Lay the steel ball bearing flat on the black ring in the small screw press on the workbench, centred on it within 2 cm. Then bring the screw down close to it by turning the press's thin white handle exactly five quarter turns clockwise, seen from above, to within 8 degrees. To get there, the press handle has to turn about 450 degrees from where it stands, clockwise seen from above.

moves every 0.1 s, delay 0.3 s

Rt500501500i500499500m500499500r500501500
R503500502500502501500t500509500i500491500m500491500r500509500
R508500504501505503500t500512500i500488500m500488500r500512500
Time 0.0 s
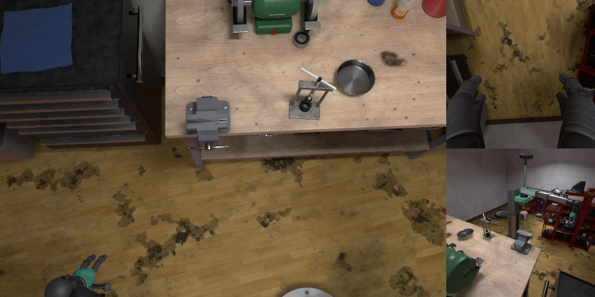C574 R388797222500600500499500400126t518426647i518574647m482574647r482426647e411736211

R515499507502509505500t500511500i500489500m500489500r500511500
R521499511503513507500t500508499i500490499m500490499r500510499
R528498515503517509500t500506500i500490500m500490500r500510500
R534497518504521512500t500505500i500496500m500496500r500504500
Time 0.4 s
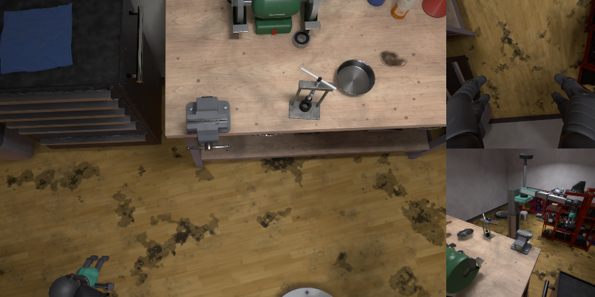C574 R392797223496600502491501400108t518438647i518562647m482562647r482438647e417736212

R539495520504523513500t500506500i500496500m500496500r500504500
R542494522503525514500t500499500i500493500m500493500r500507500
R543492523502526515500t500508501i500478499m500478499r500522499
R544490524502527516500t500501500i500499500m500499500r500501500
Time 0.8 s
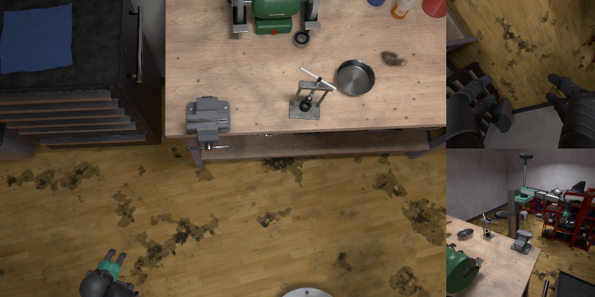C574 R403796230483598509466503406095t518444647i518554647m482554647r482446647e433736213

R544489524502527516500t500502500i500506500m500506500r500494500
R544488524501526516500i500511500m500511500r500489500
R545488524500526516500
R546488525499526516500
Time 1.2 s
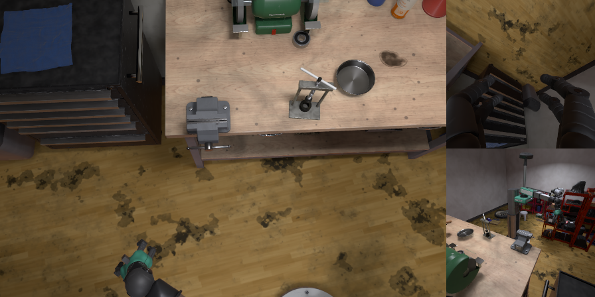C574 R425791242465591524428491431083t518448647i518547647m482547647r482453647e467736214

R546488525498525516500
R545488525497525516500
R545488525497525516500
R546489526496524516500
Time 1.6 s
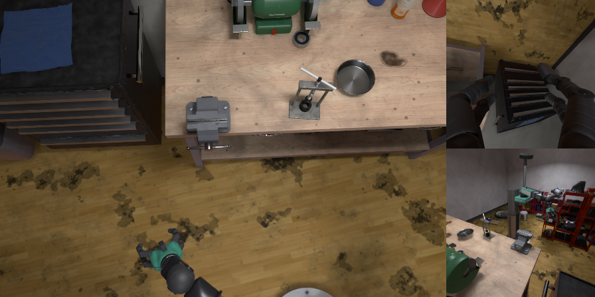C574 R442786252457582537413472459088t518448647i518552647m482552647r482448647e485736214

R547490526495524516500
R546491526495524515500
R546492526494524515500
R546494526493524515500
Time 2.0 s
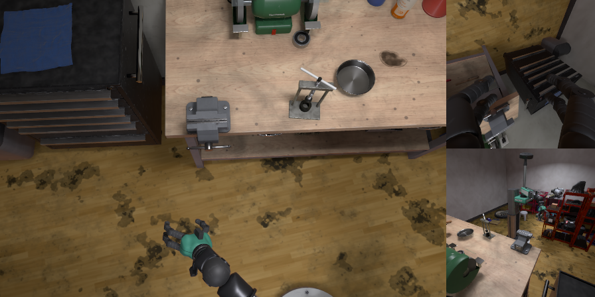C574 R465781266453573550416446500088t518448647i518552647m482552647r482448647e511736217

R547494526493523515500
R546495526494523515500
R546495527493523515500
R546496527493523515500
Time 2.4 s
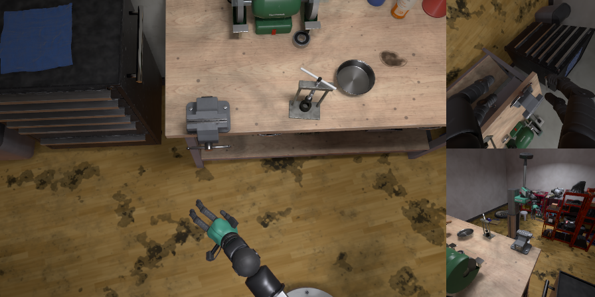C574 R486778278456568559436430533088t518448647i518552647m482552647r482448647e528736221

R547496526493523516500
R547496526494523516500
R546496527494522516500
R546496527495522516500
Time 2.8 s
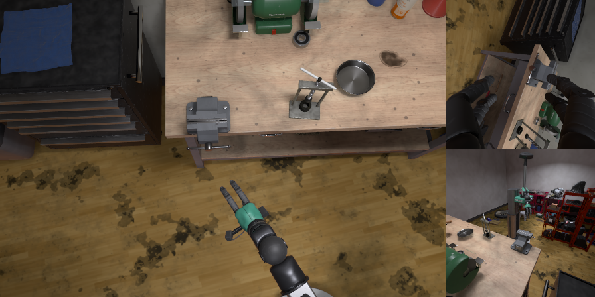C574 R504776288461565565466424556088t518448647i518552647m482552647r482448647e538736226

R546496526495522517500
R546496526495522517500
R546495527496522517500
R546494527497521518500
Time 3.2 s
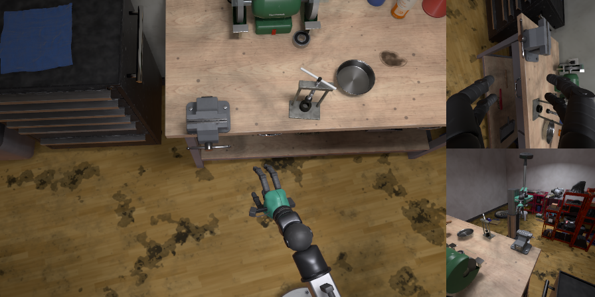C574 R528774302469562572512427568088t518448647i518552647m482552647r482448647e556736234

R546493526498521518500
R546493526499521518500
R546492526500520519500
R546491526501520519500
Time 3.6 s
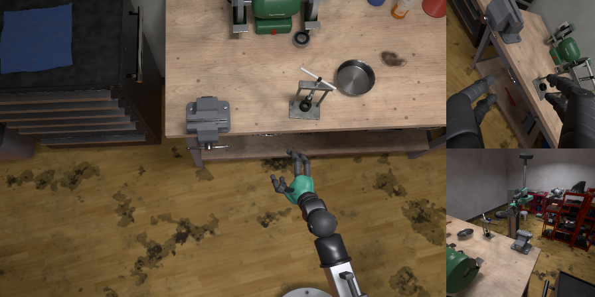C574 R546772312475559577548438563088t518448647i518552647m482552647r482448647e566736240

R546491526501520519500
R546490526502519520500
R544490525503518519500
R542490524503517518500
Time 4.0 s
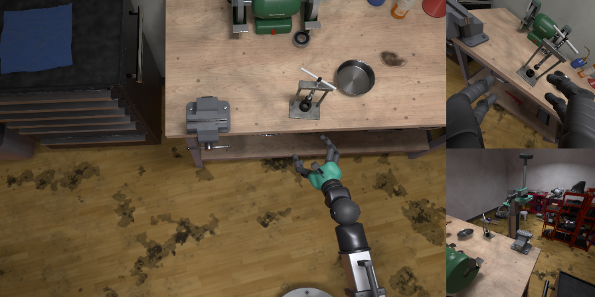C574 R569768326484552584583461540088t518448647i518552647m482552647r482448647e582736249

R537491522503515516500
R531492518503513514500
R524493514503510511500
R518495510502507508500
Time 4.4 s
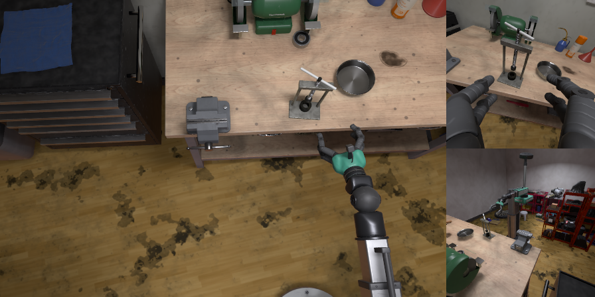C574 R586764335492546588597483518088t518448647i518552647m482552647r482448647e591736255

R512496507502505505500
R507497504501503503500
R503499502
hold
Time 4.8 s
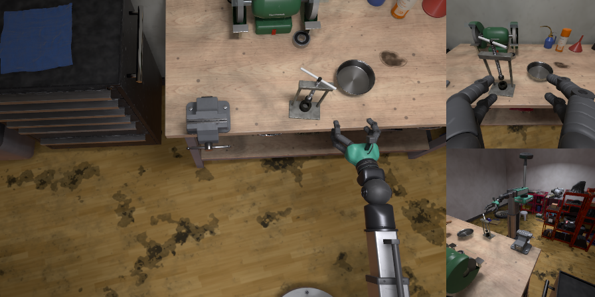C574 R596761341497542591600498504088t518448647i518552647m482552647r482448647e597736260

R500500500500500500500
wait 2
R502498504501500500500
R504495510502500500500
R508492518504500500500
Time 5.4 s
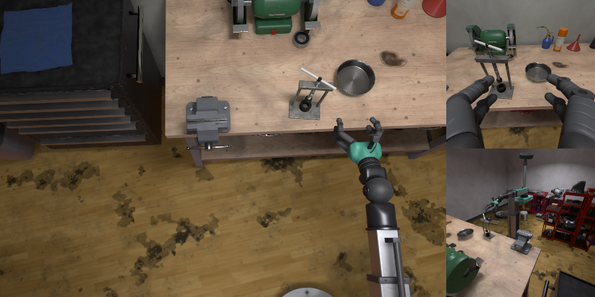C574 R597761342498541591600500502088t518448647i518552647m482552647r482448647e598736261

R511489526506500500500
R514486534507500500500
R516484541508499500500
R515483545509499500500
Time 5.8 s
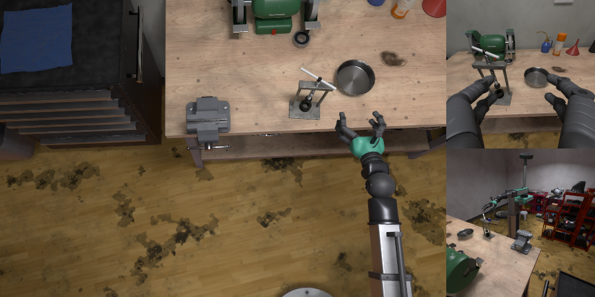C574 R600758348498536593600500503088t518448647i518552647m482552647r482448647e600736265

R513483548509499500500
R509484550508498500500
R505486552507497501500
R499488552506497501500
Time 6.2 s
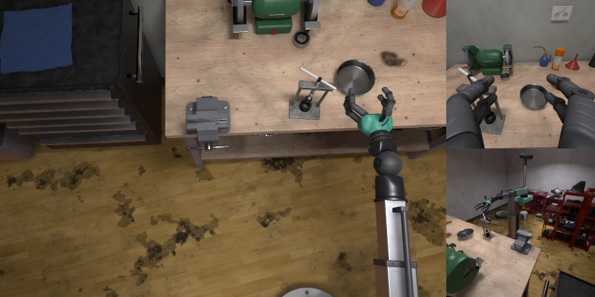C574 R606751367496525597600500504088t518448647i518552647m482552647r482448647e606736280

R493490552505496500500
R486492551504494500500
R481495550503493500500
R478497548501493500500
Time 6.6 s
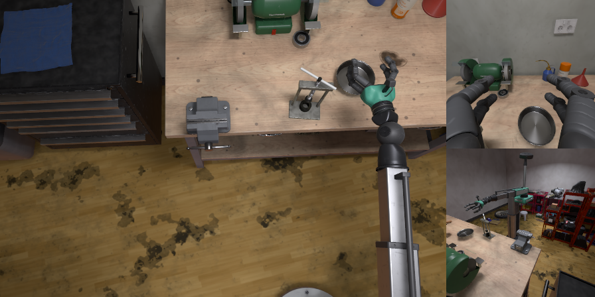C574 R607745393491515599600500509088t518448647i518552647m482552647r482448647e610736307

R475499547500492500500
R472500545500491500500
R470502542499490500500
R471503537499490500500
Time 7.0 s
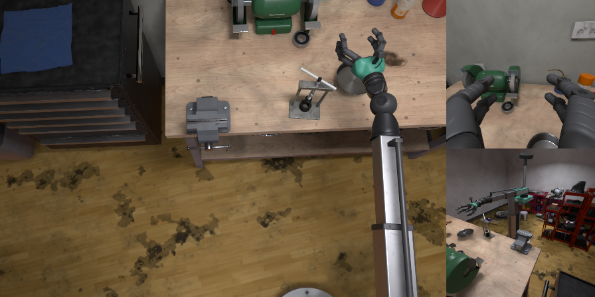C574 R597743414480512597598500520088t518448647i518552647m482552647r482448647e607736330

R476503531499490500500
R481502524499491499500
R486502517499494499500
R490502511499496500500
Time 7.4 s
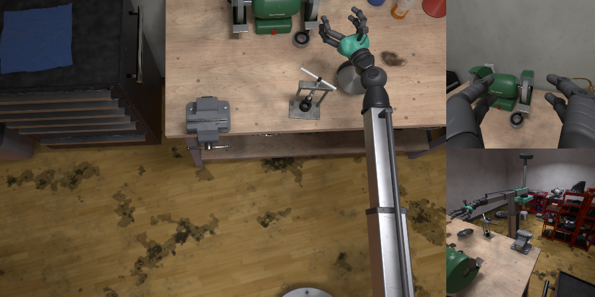C574 R585744429468514594595500532088t518448647i518552647m482552647r482448647e604736345

R495501506499497500500
R498500503
hold
hold
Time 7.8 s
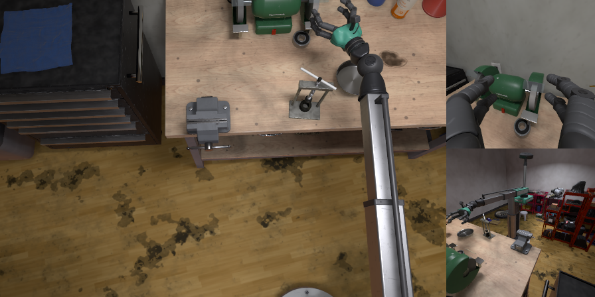C574 R579745437459516590591500541088t518448647i518552647m482552647r482448647e603736356

R500500500500500500500
R500501500
R500505500e500505500
R500511500e501511500
R501516500e501517500
R500520500e500519500
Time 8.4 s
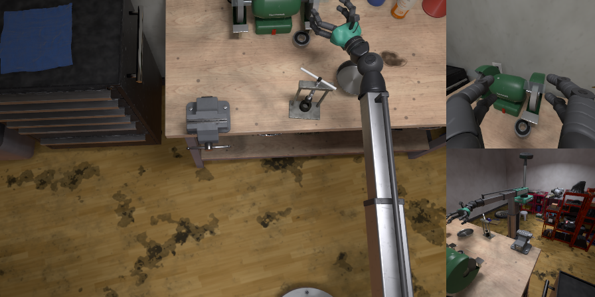C574 R579745437459516590591500541088t518448647i518552647m482552647r482448647e603736357

R500525500e500521501
R500529500e500522501
R500528500e500522501
R500524500e500521500
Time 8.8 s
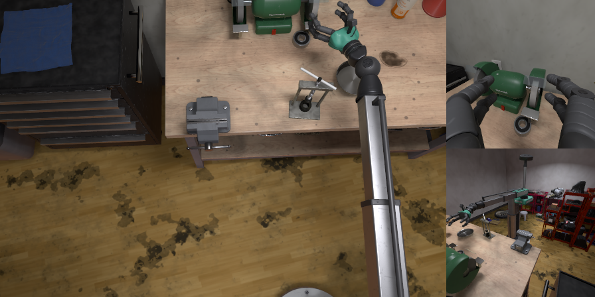C574 R579752437459516590591500541088t518448647i518552647m482552647r482448647e603742357

R500524500e500521500
R500525500e500521500
R500524500e500521500
R500524500e500521500
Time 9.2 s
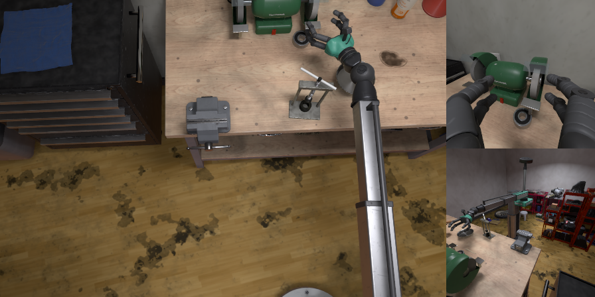C574 R579764437459517590591500541088t518448647i518552647m482552647r482448647e603755357

R500523500e500521500
R500525500e500521500
R500524500e500521500
R500524500e500521500
